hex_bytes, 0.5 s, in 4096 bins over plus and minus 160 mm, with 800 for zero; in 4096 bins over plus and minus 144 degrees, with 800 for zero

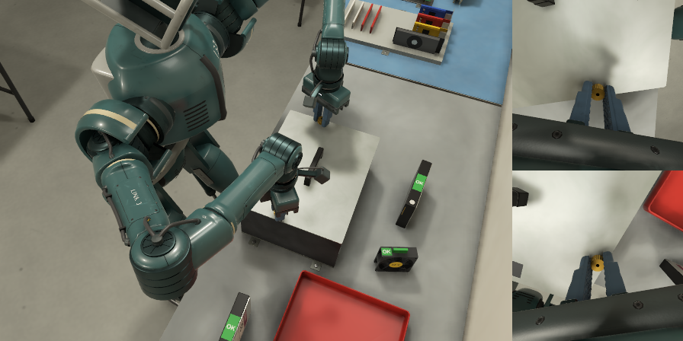R 42 871 516, 0 100 0, 27 0 -96, 17. L 161 871 788, 1 100 0, -69 1 72, 17. Base. Camera 1017, -1 81 58, 100 1 0

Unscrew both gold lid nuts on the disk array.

80E8007FE8007FD78AFFF7FB7F58007FF800789FFF800800800
